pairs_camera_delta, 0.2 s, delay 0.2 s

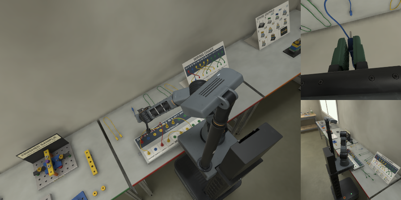R -60 106 1231, -22 9 97, -87 44 -24, 12. Base. Camera 1287, -13 -57 -81

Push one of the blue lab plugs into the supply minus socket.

position x=+1 y=+1 z=-3 rotation rx=+0.2 ry=-0.1 rz=+0.0 grip=-12 | base forward=-73 left=+0 turn_left=+0.0
